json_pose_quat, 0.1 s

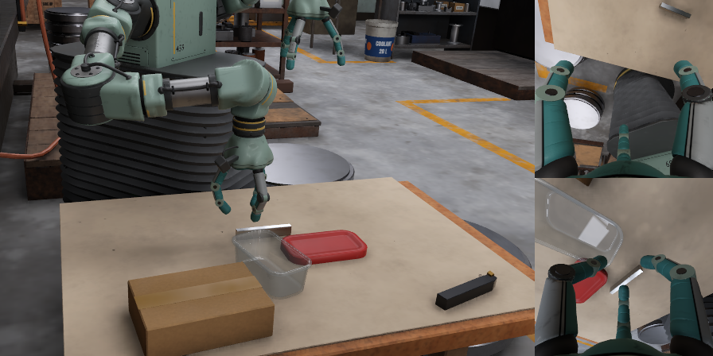R 482 -381 104, 0 0 -100, -85 52 -1, 55, tips 0 -36 147, 31 18 147, -31 18 147. L 449 -56 339, 0 0 -100, 0 -100 0, 142, tips 0 82 147, 71 -41 147, -71 -41 147. Camera 954 -1299 580, -39 84 -37, 89 44 6
{"right": {"position": [0.482, -0.381, 0.104], "rotation": [0.002, -0.489, 0.872, -0.002], "gripper": 0.055, "thumb": [0.000, -0.036, 0.147], "index": [0.031, 0.018, 0.147], "middle": [-0.031, 0.018, 0.147]}, "left": {"position": [0.449, -0.056, 0.339], "rotation": [0.001, -1.000, 0.000, 0.001], "gripper": 0.142, "thumb": [0.000, 0.082, 0.147], "index": [0.071, -0.041, 0.147], "middle": [-0.071, -0.041, 0.147]}}

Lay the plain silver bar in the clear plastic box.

{"right": {"position": [0.479, -0.337, 0.112], "rotation": [0.001, -0.443, 0.897, -0.001], "gripper": 0.056}, "left": {"rotation": [0.000, -1.000, 0.000, 0.001]}}
